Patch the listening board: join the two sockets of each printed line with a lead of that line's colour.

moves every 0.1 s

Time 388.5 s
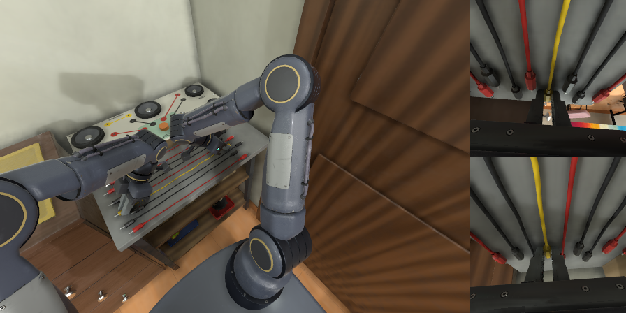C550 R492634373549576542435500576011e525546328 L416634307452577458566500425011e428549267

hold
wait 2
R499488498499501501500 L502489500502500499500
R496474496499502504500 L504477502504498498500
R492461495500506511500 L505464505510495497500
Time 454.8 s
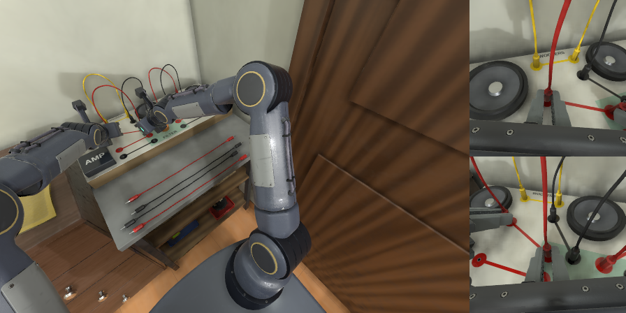C550 R411622386432563537548500588011e513549332 L384621380473562574593499535011e419552268

R501513498 L501514498
R501513498498500498500 L501515498
R501514498 L501514498
R501516498 L501517498
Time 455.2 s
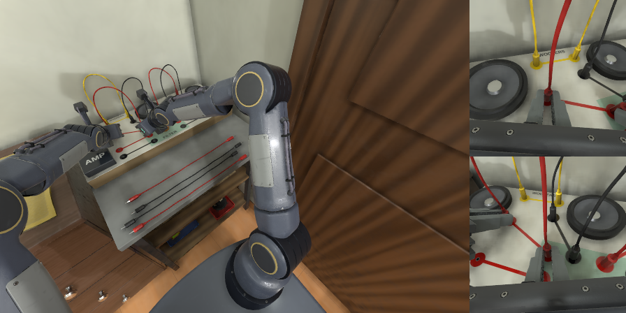C550 R411623387431562538549500587011e512550332 L384622380472562574593499536011e419553269

R501519498 L501519498
R499500500500500500500 L499501500500500500500
hold
hold
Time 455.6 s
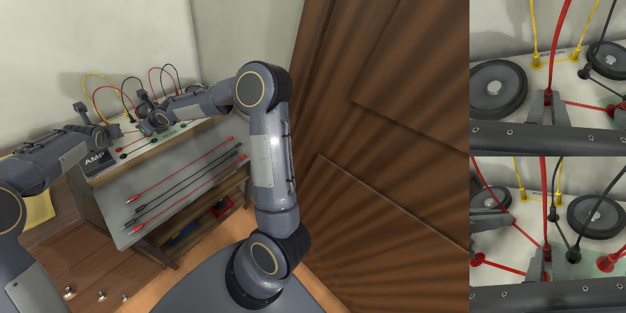C550 R411622386431562538549500587011e513549331 L384622380472561574594499535011e420552268

R500500500
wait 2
R500499500 L500499500
R500497500 L500498500
hold
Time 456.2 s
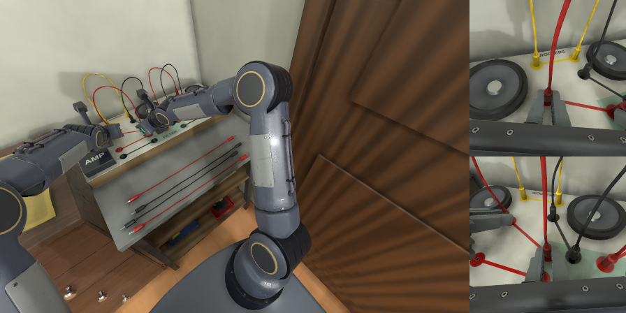C551 R412622386431562538548500587011e513549331 L385622380472561574593499536011e420552268

hold
hold
hold
R500499499500500500500
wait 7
R500499499500500500510 L500498500501500500510
R500499499500500500506 L500498500501500500506
hold
hold
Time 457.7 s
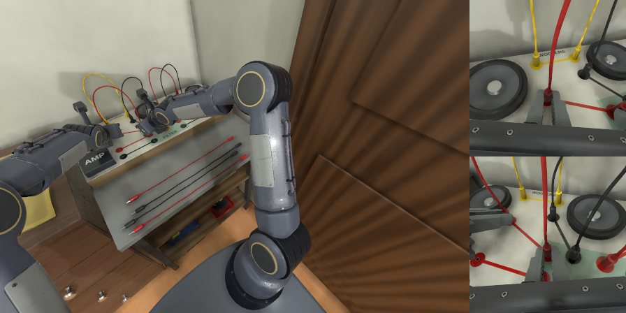C551 R412623386432563537548501587011e513549331 L385622380473561574593499536018e420552267

hold
L500500499
R503498498 L501498497
R511490495501500500500 L503492490499501500500
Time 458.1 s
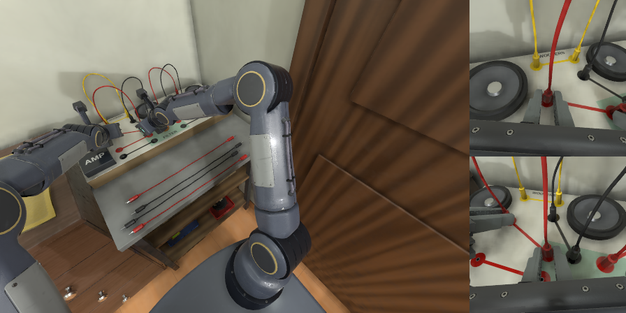C551 R412622386431563537548501588017e514549331 L385622379472561574593499536017e420552267

R519483491501498497500 L507487482497502501500
R526482490502494490500 L510485477490505503500
R530487492502491483500 L512487475483509504500
R539492496502487477500 L515490470477513506500
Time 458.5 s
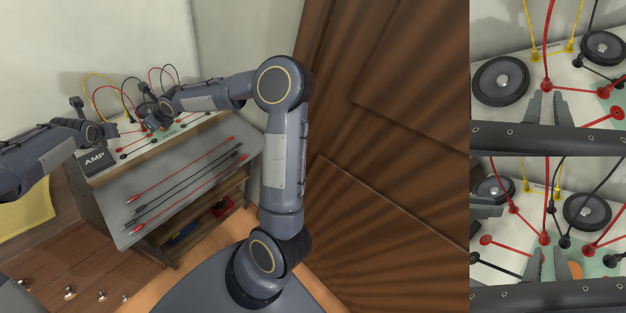C551 R422616383438570534541492591017e523546328 L388616371475570567596507528017e418547260

R548495499503484472500 L520493464473516507500
R551497500503484471500 L523496462471517507500
R552497500503483470500 L523498460470517507500
R554498501503483469500 L525499460470517507500
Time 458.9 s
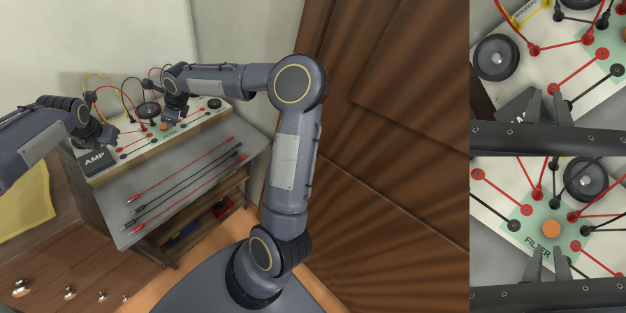C551 R443614382465590526511477597017e529545326 L397614355480590539597523497017e418545256

R554498502504483469500 L525498461470517507500
R553498502504483469500 L524498461470516508500
R553498502503484469500 L523499461470516508500
R553498501503484469500 L523500461470517508500
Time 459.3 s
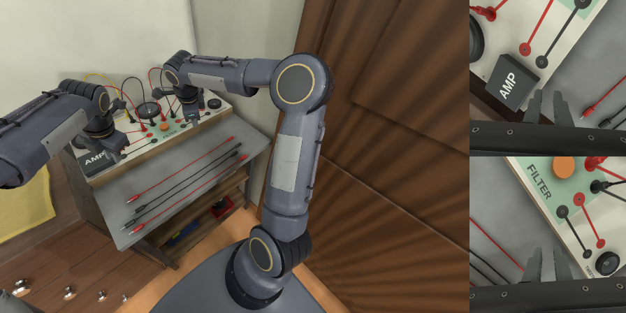C551 R466614383501597526476475594017e529543324 L407614339474597503590525463017e424545259

R554501501504483469500 L524503461469517507500
R550508501504483470500 L522511464471516507500
R545515501504484470500 L519519467472516507500
R533521500503487475500 L513523476476514507500
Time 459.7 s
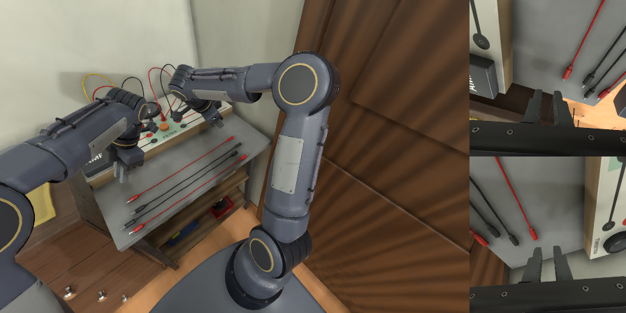C551 R488617384536586535445489583017e529542322 L416618323461587470574511434017e431547265

R522524499502490481500 L509523485481510505500
R515526499501493487500 L506523490487507503500
R508522499501496493500 L503520493493503502500
R504515499 L501514496
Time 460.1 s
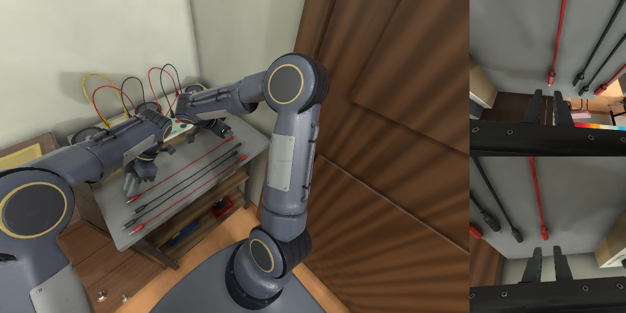C551 R495627384548578541435500576017e526544325 L419627319452577459566501425017e434552272

R501506499 L500507498500500500500
hold
hold
hold
hold
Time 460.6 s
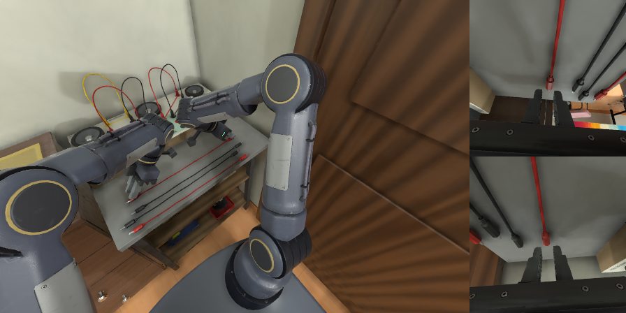C551 R495630384548577542434500575017e526544326 L419630318452577458566500425017e434552272

R500506498 L501505498
R499511497 L501511498
R500512497 L501512498
R500509498 L500509499
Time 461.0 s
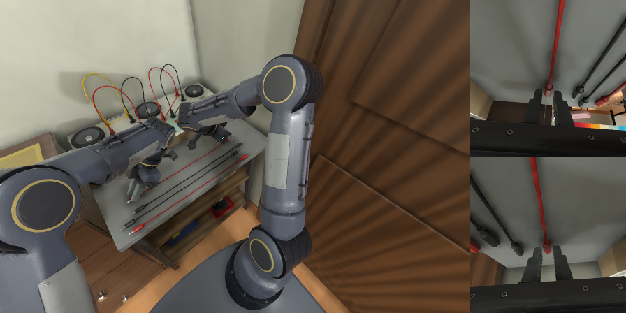C551 R495633384548577542434500575017e524545327 L420633318452577458566500425017e435553273

L500505499
hold
R500499499
R500499499500500500483 L500500499500500500483
hold
R500500499
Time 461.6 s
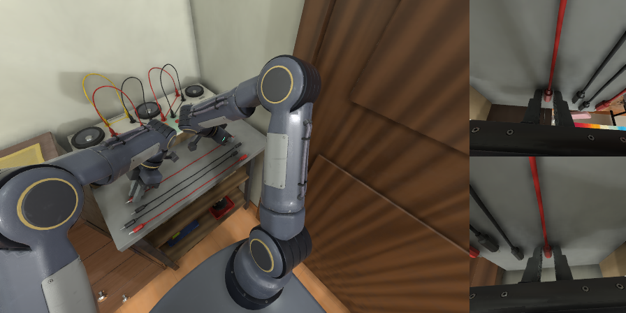C551 R495635384548577542434500575017e524546328 L420635318452577458566500425017e435554274

hold
hold
hold
hold
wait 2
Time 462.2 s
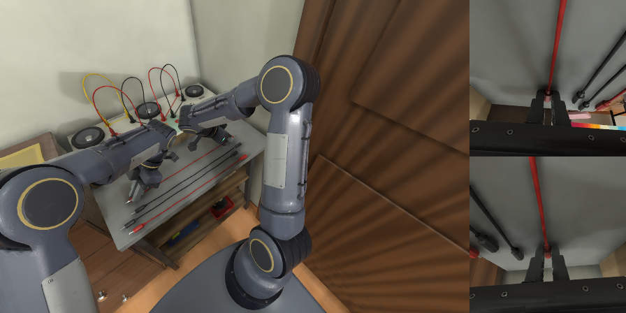C551 R495635384548577542434500575011e524546328 L420635318452577458566500425011e435554274

R498489498500501502500 L501492500502499500500
R497478496499503505500 L502484501505497500500
R495469495498505510500 L503478501512492499500
R493466495497508516500 L503475502518488498500
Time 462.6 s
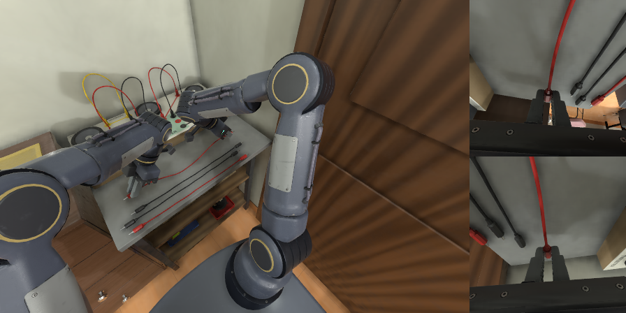C551 R494626382542583538439495579011e528543324 L421628319456582464572508431011e434550270

R486464494496511521500 L503472504522485498500
R477464494495512524500 L501469507525482498500
R467471495495512525500 L497470512526481498500
R460481496495512524500 L493474517526481498500
